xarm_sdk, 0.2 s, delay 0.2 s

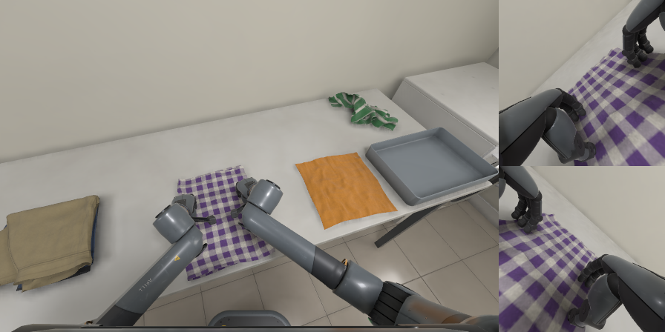R 504 13 823, 1 0 -100, 92 39 1, 52, tips 17 13 123, 27 81 125, 6 81 125, -16 81 121. L 448 192 825, 1 2 -100, -97 -22 -1, 51, tips 17 -13 123, 27 -81 124, 6 -81 125, -16 -81 121. Base. Head 0 52. Camera 126 0 1504, 62 0 -78, 0 -100 0
right.set_servo_cartesian([504.3, 13.2, 823.3, 179.6, 0.2, 112.9])
right.set_gripper_position(456)
right.move_thumb(16.5, 12.8, 123.5)
right.move_index(26.6, 80.8, 124.9)
right.move_middle(5.6, 80.9, 125.0)
right.move_ring(-15.6, 80.9, 121.1)
left.set_servo_cartesian([447.7, 192.4, 825.1, -179.4, 1.3, -77.1])
left.set_gripper_position(455)
left.move_thumb(16.6, -12.8, 123.4)
left.move_index(26.6, -80.6, 124.5)
left.move_middle(5.6, -80.7, 124.8)
left.move_ring(-15.6, -80.9, 121.3)
base.move(0.0, 0.0, 0.0)
head.move(0.0, 51.7)

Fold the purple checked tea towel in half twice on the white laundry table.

right.set_servo_cartesian([503.8, 12.6, 820.9, 179.6, 0.1, 112.9])
right.move_thumb(16.6, 12.6, 123.5)
right.move_index(26.4, 80.1, 124.9)
right.move_middle(5.6, 80.5, 125.0)
right.move_ring(-15.4, 80.4, 121.1)
left.set_servo_cartesian([446.7, 192.2, 822.3, -179.3, 1.3, -77.2])
left.set_gripper_position(457)
left.move_thumb(16.7, -12.6, 123.4)
left.move_index(26.4, -80.1, 124.5)
left.move_middle(5.6, -80.4, 124.8)
left.move_ring(-15.4, -80.4, 121.3)
base.move(0.1, 0.0, 0.0)
head.move(-0.2, 51.7)
